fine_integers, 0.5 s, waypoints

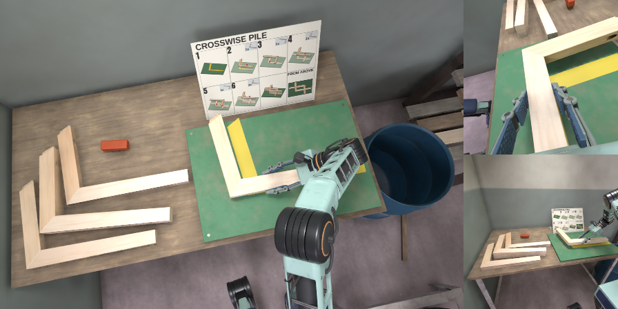R 507 -56 70, 6 72 -69, 100 -7 1, 50. Base. Camera 343 104 1061, 28 -6 -96, -26 -97 -2
50681,-5595,6985,-18178,-16961,-7848,4965,0,0,0

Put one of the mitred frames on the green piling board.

50880,-11397,5648,-18252,-17028,-7931,3996,-8,-1,1
